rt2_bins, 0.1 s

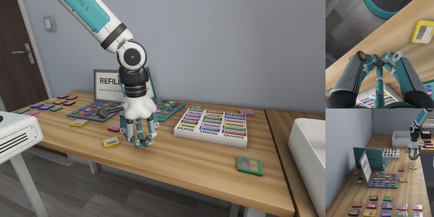R 278 -360 44, 0 0 -100, 100 -4 0, 24, tips 0 -19 146, 19 -6 146, 12 17 146, -12 17 146, -19 -6 146. Base. Camera -115 -586 333, 86 33 -38, 34 -94 -4

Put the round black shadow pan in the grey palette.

0 138 148 128 128 128 128 239 128 128 128 128 128 128 128 128 128 128 128 128 128 128 128 128 128 128
